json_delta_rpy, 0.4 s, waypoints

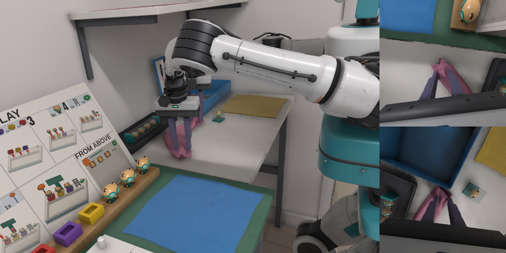R 601 -166 29, -2 8 -100, -96 -27 0, 32. L 537 66 28, 2 -8 -100, 97 26 0, 32. Base. Camera 110 786 459, 44 -80 -40, -89 -45 -8

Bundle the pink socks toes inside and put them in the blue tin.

{"right": {"position": {"x": -12.4, "y": -16.3, "z": 55.0}, "rotation": {"roll": -0.9, "pitch": -1.2, "yaw": 7.6}, "grip": 0.27}, "left": {"position": {"x": -4.2, "y": -1.8, "z": 40.4}, "rotation": {"roll": 2.9, "pitch": -0.5, "yaw": -12.8}, "grip": 0.30}}
